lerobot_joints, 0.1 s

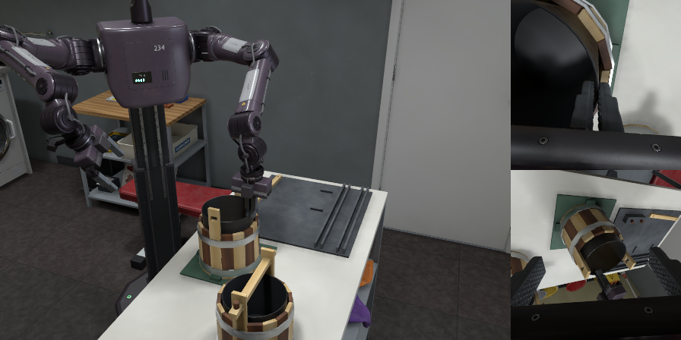R joints 117 42 -127 81 -58 54 73, 538 -187 1215, -19 54 -82, -86 32 40, 110. L joints 94 19 -125 62 -61 21 95, 594 178 1023, -3 -3 -100, 68 74 -4, 5. Torso joints 922. Base. Camera 1727 -247 1778, -83 32 -45, 37 93 -1
{"right_j1.pos": 117.1, "right_j2.pos": 41.6, "right_j3.pos": -127.3, "right_j4.pos": 81.3, "right_j5.pos": -57.7, "right_j6.pos": 54.4, "right_j7.pos": 72.8, "right_grip.pos": 100, "left_j1.pos": 94.1, "left_j2.pos": 18.9, "left_j3.pos": -125.3, "left_j4.pos": 62.3, "left_j5.pos": -60.5, "left_j6.pos": 20.5, "left_j7.pos": 94.5, "left_grip.pos": 4, "t1.pos": 922.0, "forward.pos": 0.0, "left.pos": 0.0, "turn_left.pos": 0.0}

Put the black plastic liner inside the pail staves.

{"right_j1.pos": 117.2, "right_j2.pos": 41.7, "right_j3.pos": -127.3, "right_j4.pos": 81.5, "right_j5.pos": -57.7, "right_j6.pos": 54.3, "right_j7.pos": 72.9, "right_grip.pos": 100, "left_j1.pos": 91.6, "left_j2.pos": 18.4, "left_j3.pos": -125.2, "left_j4.pos": 60.3, "left_j5.pos": -59.0, "left_j6.pos": 19.8, "left_j7.pos": 93.8, "left_grip.pos": 0, "t1.pos": 922.7, "forward.pos": 0.0, "left.pos": 0.1, "turn_left.pos": 0.0}
